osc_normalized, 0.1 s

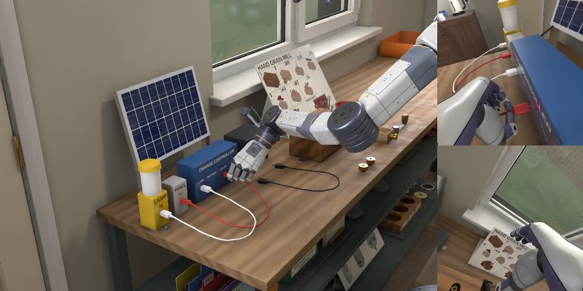R 590 61 512, 0 0 -100, 100 0 0, 96, tips 15 -12 123, 21 106 124, 4 106 125, -13 107 122, -28 104 102. L 567 488 39, 41 10 -90, 20 -98 -2, 0, tips 16 -37 106, 19 -53 108, 7 -45 63, -10 -43 56, -22 -42 51. Base. Camera -374 1526 751, 64 -66 -39, -73 -68 -4

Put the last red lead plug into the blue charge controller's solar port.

[0.000, 0.000, 0.000, 0.000, 0.000, 0.000, -1.00, 0.000, 0.000, 0.000, 0.000, 0.000, 0.000, 0.000, 0.000, 0.000, 0.000, 0.000, 0.000, 0.000, 0.000, 0.000, 0.013, -0.001, 0.006, 0.000, 0.000, 0.000, 1.00, 0.000, 0.000, 0.000, 0.000, 0.000, 0.000, 0.000, 0.000, 0.000, 0.000, 0.000, 0.000, 0.000, 0.000, 0.000, 0.000, 0.000, 0.000]
